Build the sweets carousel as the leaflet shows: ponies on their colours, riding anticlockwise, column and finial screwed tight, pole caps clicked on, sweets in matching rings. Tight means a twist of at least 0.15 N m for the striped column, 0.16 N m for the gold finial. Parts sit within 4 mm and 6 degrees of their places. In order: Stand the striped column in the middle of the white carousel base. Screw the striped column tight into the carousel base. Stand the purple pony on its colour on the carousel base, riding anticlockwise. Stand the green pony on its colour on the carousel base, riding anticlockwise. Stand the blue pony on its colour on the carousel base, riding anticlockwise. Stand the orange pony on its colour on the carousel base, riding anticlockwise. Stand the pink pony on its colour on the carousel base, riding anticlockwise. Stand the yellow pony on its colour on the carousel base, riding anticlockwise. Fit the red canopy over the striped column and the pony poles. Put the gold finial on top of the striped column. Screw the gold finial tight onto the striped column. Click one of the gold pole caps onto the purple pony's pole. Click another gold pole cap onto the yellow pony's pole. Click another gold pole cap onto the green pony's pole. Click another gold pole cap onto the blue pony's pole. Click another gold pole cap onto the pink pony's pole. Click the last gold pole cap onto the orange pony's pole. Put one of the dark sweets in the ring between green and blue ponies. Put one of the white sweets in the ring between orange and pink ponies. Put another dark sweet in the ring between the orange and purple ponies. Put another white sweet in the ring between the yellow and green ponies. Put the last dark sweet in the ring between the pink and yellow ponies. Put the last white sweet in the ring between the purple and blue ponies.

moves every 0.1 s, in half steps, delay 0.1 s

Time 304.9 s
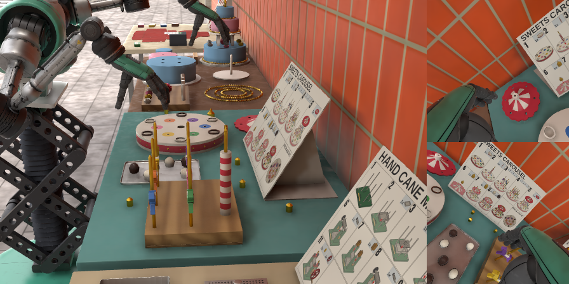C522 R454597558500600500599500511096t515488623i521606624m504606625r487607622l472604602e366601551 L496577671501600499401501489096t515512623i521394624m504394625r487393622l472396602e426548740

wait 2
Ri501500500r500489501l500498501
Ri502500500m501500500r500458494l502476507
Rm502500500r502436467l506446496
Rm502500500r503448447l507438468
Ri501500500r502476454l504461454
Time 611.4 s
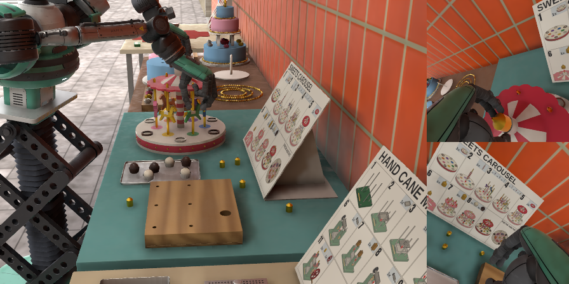C522 R491598562500600500600500500021t513520624i521555626m507557625r490540566l478539559e396548514 L472588645500600500424500435032t515477624i523430625m506430625r490460566l479461559e435516709

L500500500
Lt500497500i500503500m501502500
L500500494t500496500i500505500m501504500
L500500492500502500500t500496500
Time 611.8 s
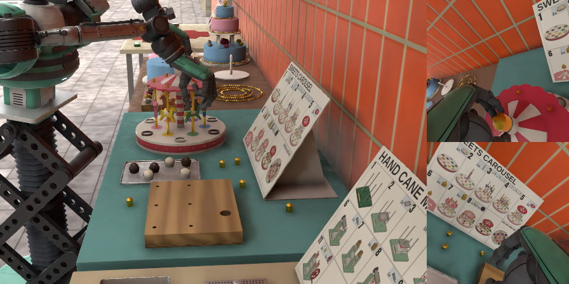C522 R491598562500600500600500500021t513520624i521555626m507557625r490540566l478539559e396548514 L472588646500600501424500435030t515476624i523431625m506431625r490460566l479461559e435516709

L498498494500506500500t500496500i500505500m500504500
L498498498498510500500t500496500i500500499m500499500
L498498500498522500500i500500499
L500500500498540500500t500497500e486506536
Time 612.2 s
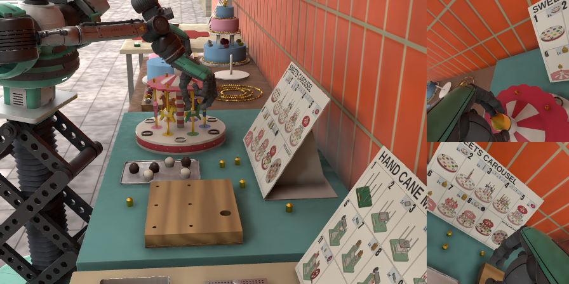C522 R491598562500600500600500500021t513520624i521555626m507557625r490540566l478539559e396548514 L472588645500600501421500439023t515471624i524432626m507433625r490460566l479461559e435516709

L500500500498570502500t500497500i500499500
L500500500498594502500t500499500
L500500500498606502500t501491497i499504499m499506498r500500499l500500499e464552602
L500500502498610500500t501481493i499510498m499511496r500500497l501500497
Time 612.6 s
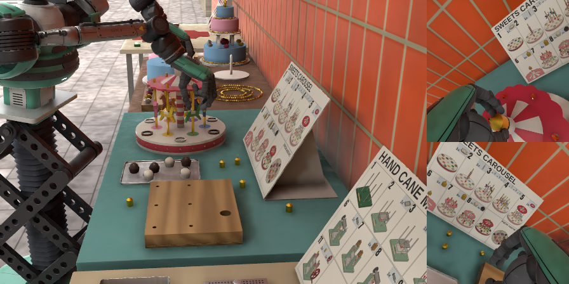C522 R491598562500600500600500500021t513520624i521555626m507557625r490540566l478539559e396548514 L472588645499600501401499485023t516469624i524431625m507431625r490460566l479461559e432520721

L500498502496610500500t502473489i499514496m499515495
L502498500496610500500i499511497r500500497e464566572
L504498500496606500500t501474489i499511497m500514495r500500497l501500498
L506498498496602500500t500474489l500500498
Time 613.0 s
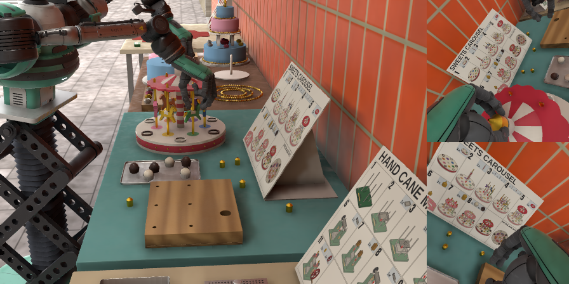C522 R491598562500600500600500500021t513520624i521555626m507557625r490540566l478539559e396548514 L472588645499600502418498557017t517467624i524436624m505434624r491460562l479461556e424533738

L506498498496602502500i499509497r499500497l500500498e510552512
L508498496496604502500m500512495r499500497l500500498e526550498
L508498496496606502500
L508496494496608502500r500499497l500499498
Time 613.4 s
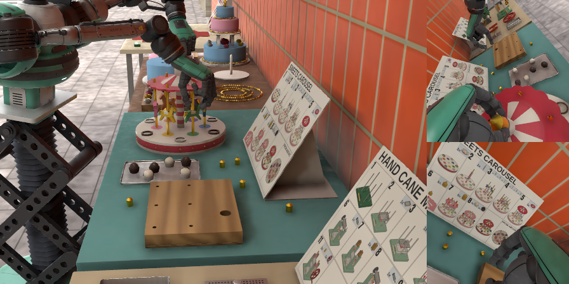C522 R491598562500600500600500500021t513520624i521555626m507557625r490540566l478539559e396548514 L472588646499600502475498597017t518468624i524437624m506435624r490460559l479461554e425542741

L506496492496610502500
L506496492496610502500t497473489m500511496e564502432
L504496490498612502500r500499499l500499499e566498422
L502496490498612502500e562494414
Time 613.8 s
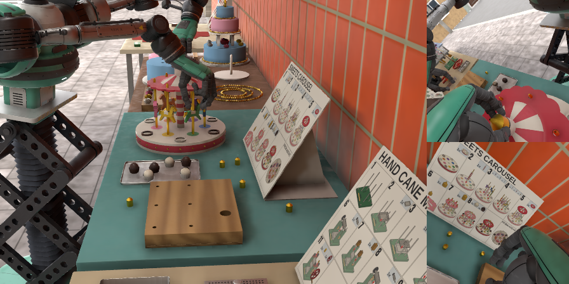C522 R491598563500600500600500500021t513520624i521555626m507557625r490540566l478539559e396548514 L473588646500600501539499592017t519468624i524436624m506435624r490459557l479460552e435545732

L502496490498610502500t495473488i498509497r500498499l500499499e556500410
L500496490498610502500e548496410
L498496490500612502500e540490408
L496496490500612502500e532488412
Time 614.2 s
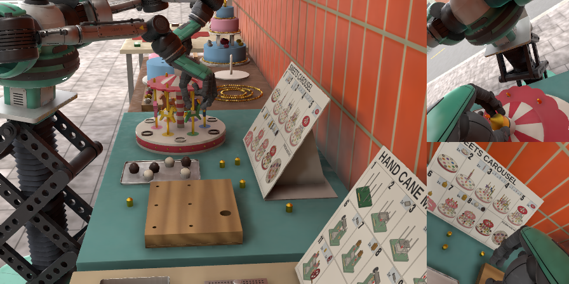C522 R491598562500600500600500500021t513520624i521555626m507557625r490540566l478539559e396548514 L473588646500600500592500540017t519467624i524435624m506434625r490458556l478459551e446545716

Re500498500 L496496490500610502500e518466418
L494496490500610502500e500430424
L492496492502600502500t495474489i498510497l500499500e488418432
L492494494502584502500e484432448
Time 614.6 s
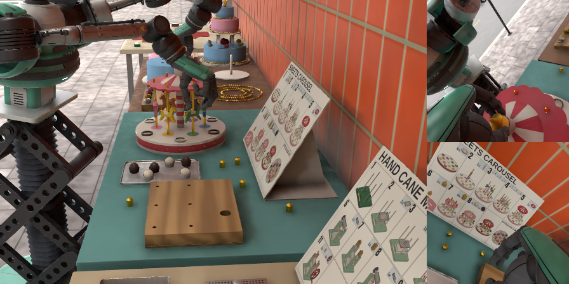C522 R491599562500600500600500500021t513520624i521555626m507557625r490540566l478539559e396547514 L474589646500600500590500457017t518467623i524435624m506434625r490457556l478459551e450538701

L492494496502554502500e488462474
Le494482488
hold
L490496496
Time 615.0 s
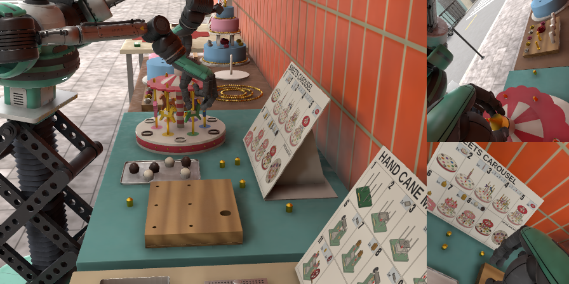C522 R492598562500600500600500500021t513520624i521555626m507557625r490540566l478539559e395547514 L474589645499600500573501432018t517467624i524435624m506433625r490457556l478458551e447529695

hold
L496498498500500500500
hold
Lt497475489m500514494
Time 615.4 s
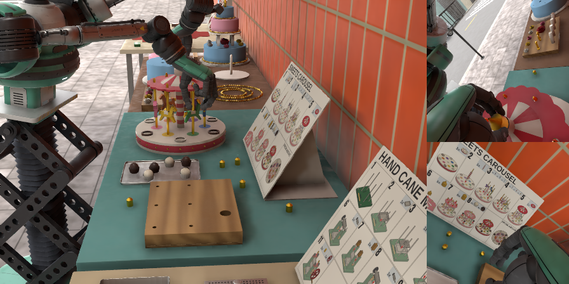C522 R492599562500600500600500500021t513520624i521555626m507557625r490540566l478539559e396547514 L474589645500600500573501432018t516467624i524436624m506433625r490457556l478458551e447529695

hold
Lt498482493i499506498m500510496
L490496498502496500500t500495499i500502500m499503499
L488494496502490500500t501500500i500499500m499500500
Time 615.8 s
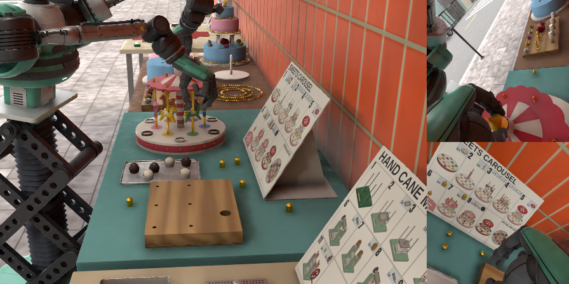C522 R491599562500600500600500500021t513520624i521555626m507557625r490540566l478539559e396547514 L474589646500600500573500432018t514467623i524436624m507432625r490457556l478458551e447529695

L488496496500476500500t501501500i500498500m499499500
L492496496500456500500t500500499i500497500m500497500
L496498498502428500500t499501499i500497500m500497500e498502518
L498498498502406500500t499501499i500497500m500497500
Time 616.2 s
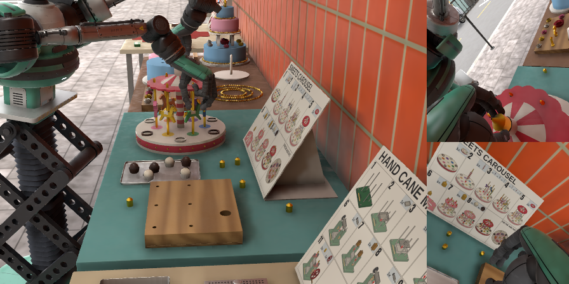C522 R491598562500600500600500500021t513520624i521555626m507557625r490540566l478539559e396547514 L473588645500600501586500449025t516472624i524433625m507431625r490457556l478458551e447530696

L500498500500392500500t499500499i500497500m500499500
L500498500500390500500i499500500e488526578
L500500500500390500500i500502500m500501500e484536588
L500500502500390500500t500499500i500503500e474538596
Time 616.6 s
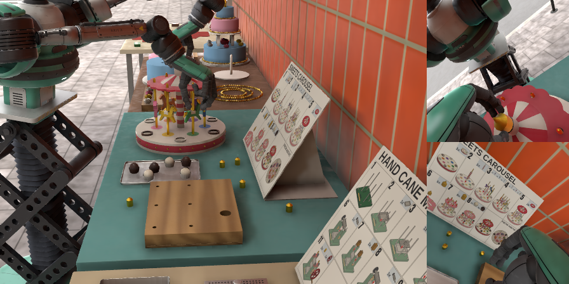C522 R491598562500600500600500500021t513520624i521555626m507557625r490540566l478539559e395547514 L473588644500600501600500509028t514473623i524430625m507429625r490457556l478458551e446532706

L500498502500388500500
L500498502500388500500
L498498500500390500500e442496580
L496498500500390500500t501498500
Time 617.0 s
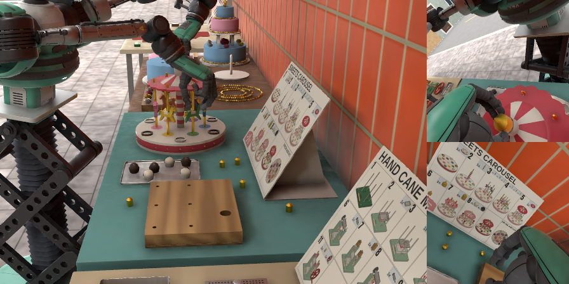C522 R491598562500600500600500500021t513520624i521555626m507557625r490540566l478539559e396547514 L473588645499600501558499581027t513473623i524433625m507430625r490457556l478458551e439537724

L496498500502390498500t502498500e438506570
L496498500500390498500t503497500
L496498500500394498500e446488542
L494498498500398498500
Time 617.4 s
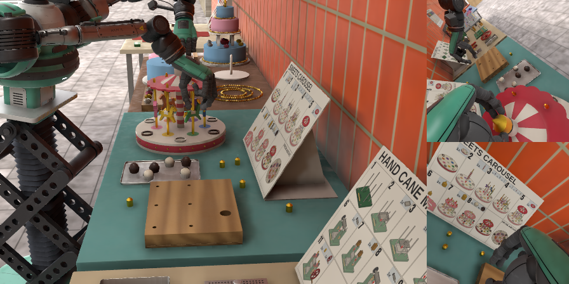C522 R491598562500600500600500500021t513520624i521555626m507557625r490540566l478539559e396547514 L474588645499600502496498600027t513474624i524433625m507430625r490457556l478458551e428537737

L494498498502404498500t504496500e472474510
L494498498502406498500e492490502
L496500498502404498500t504496499e512496490
L500500498502396498500
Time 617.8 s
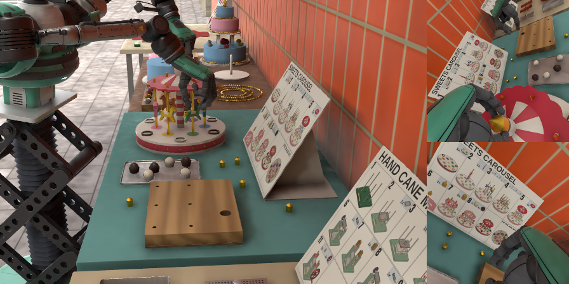C522 R491598562500600500600500500021t513520624i521555626m507557625r490540566l478539559e396547514 L472588645499600501429498570026t515472624i524433625m507430625r490457556l478458551e422533740

L500500498502392498500
L500496498504388498500
L500498498504388498500t500498500e540430402
L500498500504388498500t499500500
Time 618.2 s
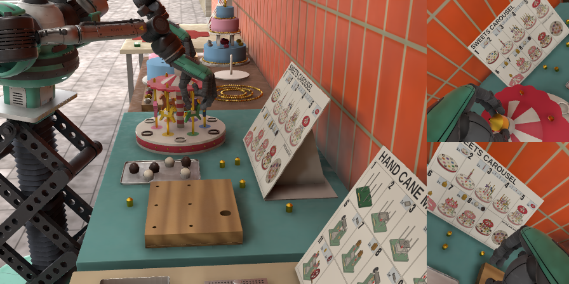C522 R491598562500600500600500500021t513520624i521555626m507557625r490540566l478539559e396547514 L472588645498600500401498513024t517470623i524433625m507430625r490457556l478458551e428526731

L500498500504396496500t498501500e532448396
L500496500504410498500t498502500
L498498500504438498500
L498500500502470500500
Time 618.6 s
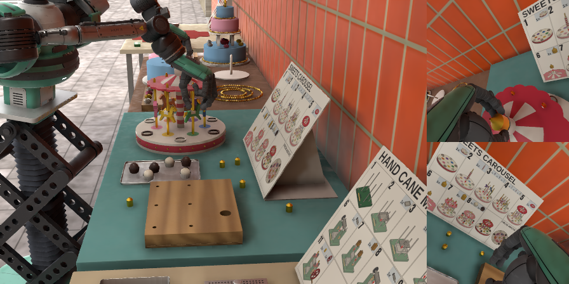C522 R491598562500600500600500500021t513520624i521555626m507557625r490540566l478539559e396547514 L472588645499600500420499441025t515471623i524433625m507430625r490457556l478458551e434516712

L498498502502492500500
Li499501499
hold
Lt500501501i499499500m500503500r500503510l501503509
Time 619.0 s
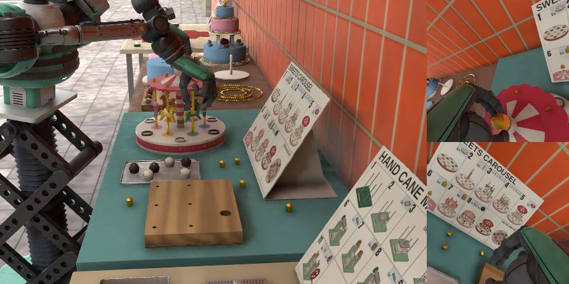C522 R491598562500600500600500500021t513520624i521555626m507557625r490540566l478539559e396547514 L472588645500600501424500435026t515472623i524432625m507430625r490457556l478458551e435515708

Lt500499501i500497501m500505500
L498500502500502500500m500505500
L498500502500504500500t500497501m500501500
L498500500500510500500t500496500
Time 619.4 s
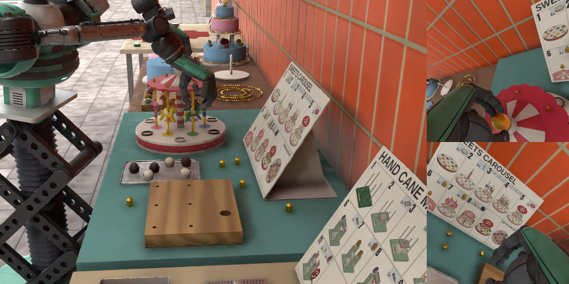C522 R491598562500600500600500500021t513520624i521555626m507557625r490540566l478539559e396547514 L472588645500600501423500436025t515471624i523430625m507433626r490460566l479461560e435515708

L500500500500522500500t500496500m500499500
L500500500498536500500t500499500m500501500
L502500502498562502500t501492498i500504499m500506498r500499499l500500499e480516560
L502500502498584502500t501487496i499507499m499509497r500500497l501500497
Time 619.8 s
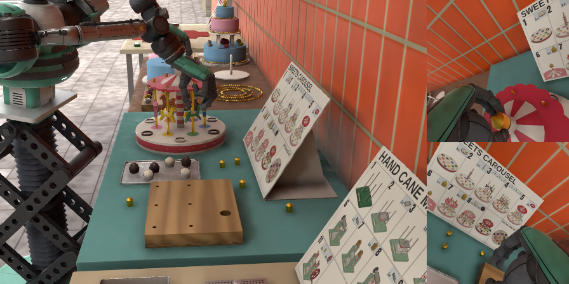C522 R491598562500600500600500500021t513520624i521555626m507557625r490540566l478539559e396547514 L472588645500600501413500451024t515469625i524429625m507432626r490460566l479461560e434517712

L500500500498598500500
L500498500496600500500t501484495i499506499m500508497r500500497e462558594
L502498498498600500500t501482493i500507498m500509496r500500497l501500497
L502498498498602500500t502479492i499509498m500510496r500500497
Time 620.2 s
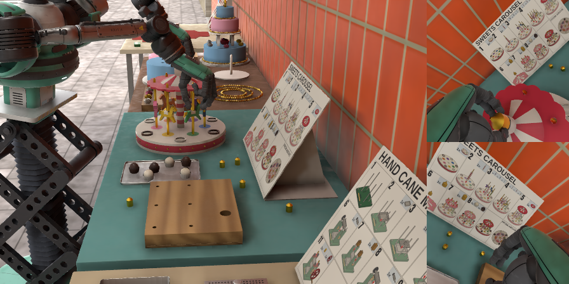C522 R491598562500600500600500500021t513520624i521555626m507557625r490540566l478539559e396547514 L472588646499600501401499515020t515468624i523432625m506434625r490460563l479461557e428525729

L502498496498602500500t502476490i499509497m500511495r500500497e472558554
L502498496496600502500t503473489i499510497m500512495r500500497l500500498
L504498494496600502500t504472488i499511497m500513495l500500498
L504498494496600502500i499510497r500499498l500500498
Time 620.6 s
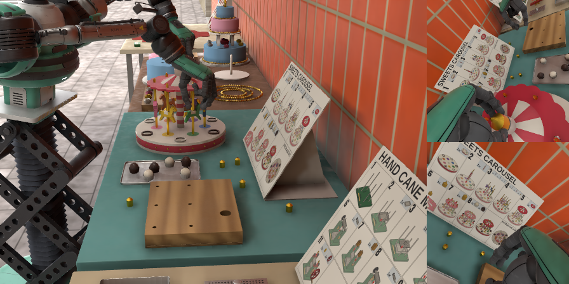C522 R491598562500600500600500500021t513520624i521555626m507557625r490540566l478539559e396547514 L472588646499600502427498569019t514468624i523434624m506435625r491460560l480461554e423536741

L504496494498602500500l500499498e526516486
L502496494498602502500
L502496492498602502500t502471488m500511495r499499499
L502498492498602502500e556504448
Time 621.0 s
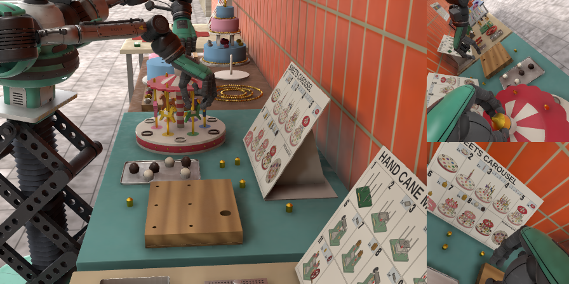C522 R491598562500600500600500500021t513520624i521555626m507557625r490540566l478539559e395547514 L473588646500600502497498600018t516468624i524434625m506436625r491459558l479460552e427541739

L500496492498602502500r499499499l500499499e562500434
L498496492498602504500e560498428
L498496492500602504500e558500422
L498496492500602502500t501472488r500498499l500499500e554498416
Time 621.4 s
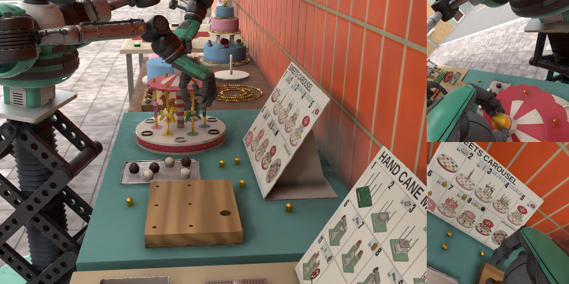C522 R491598562500600500600500500021t513520624i521555626m507557625r490540566l478539559e396547514 L474589646500600500561500579018t516468624i524433625m506436625r490458557l478459551e438542728

L496496494500602502500e548500416
L496496494500602502500
L496496494502602502500e534498418
L494496496502602502500
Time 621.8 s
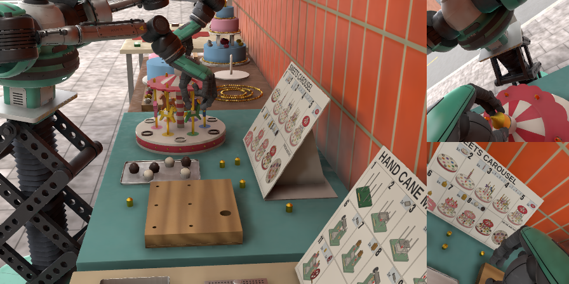C522 R491598562500600500600500500021t513520624i521555626m507557625r490540566l478539559e396547514 L474589645500600499598500521018t516467624i524432625m506435625r490457556l478458551e447542713

L494496498502602502500t500474489i498512497e514472428
L494496500502602502500e498436432
L494494502502592502500e486424444
L494494502502576500500e486440456
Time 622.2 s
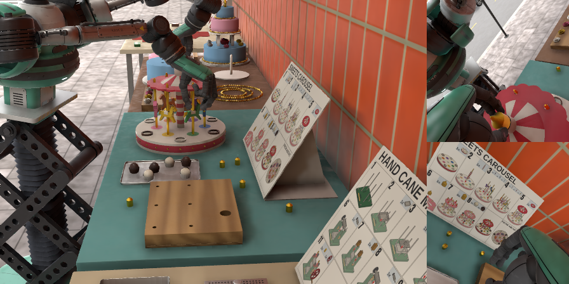C522 R491599562500600500600500500021t513520624i521555626m507557625r490540566l478539559e396547514 L473589645500600499592500462018t515467624i524432625m506434625r490457556l478458551e449537700

L496496502502546500500
L496496504504520500500
hold
hold
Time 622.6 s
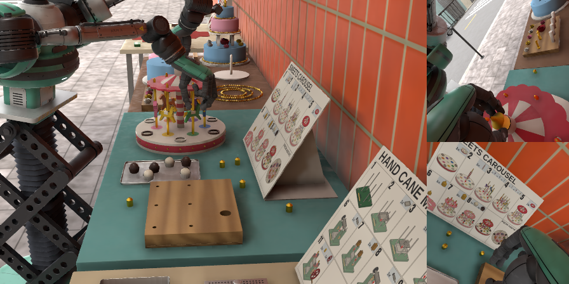C522 R491598562500600500600500500021t513520624i521555626m507557625r490540566l478539559e396547514 L473589645500600500573500431018t514467624i523433625m506435625r490457556l478458551e448530695

hold
L498498502500500500500
hold
hold
hold
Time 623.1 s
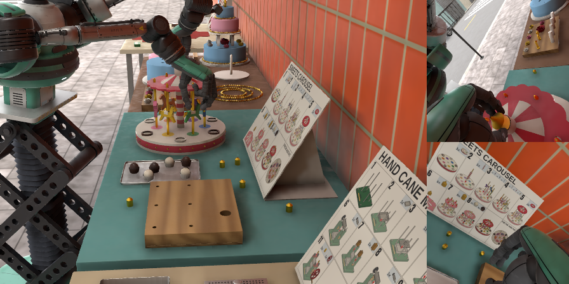C522 R491598562500600500600500500021t513520624i521555626m507557625r490540566l478539559e396547514 L473589645500600500573500431018t514467624i523433625m506435625r490457556l478458551e448530695

L498496502502496500500t501483494i499507498m500508497
L496496502502490500500t500497500i500501500m500501500
L496496502502476500500t500501500i500499500m500499500
L498496502500460500500t500501500i500498500m500498500
L500498500500432500500t501501499i500497500m500498500e496502522
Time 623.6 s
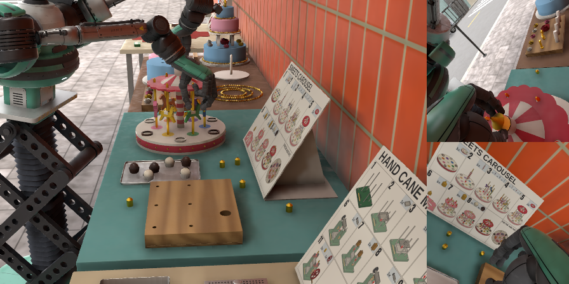C522 R491598562500600500600500500021t513520624i521555626m507557625r490540566l478539559e396547514 L473589645500600501577501437021t513470625i524433625m506434625r490457556l478458551e448530695

L500498500502406500500t501501499i500497500m500497500
L500498500502392500500t501502499e488500550
L500498500500390500500i499500500m500499500e484514574
L500498500500390498500i500502500e482532590
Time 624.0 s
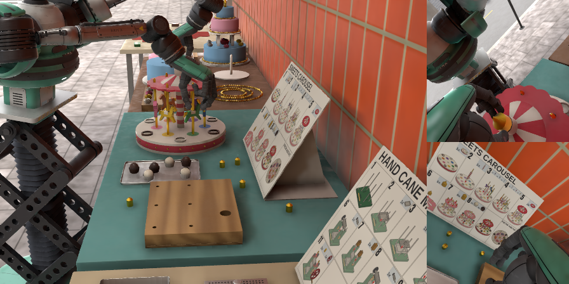C522 R491598562500600500600500500021t513520624i521555626m507557625r490540566l478539559e396547514 L473588645500600501598501479026t514471624i523430625m506431625r490457556l478458551e447531701

L500500500500390500500t501504501r500502503l501502502e476542598
L500500502500388500500i501501500r500503504l500501503
L500498500500388500500
L498498500500390500500i500499500m500499500r500502503l500501505
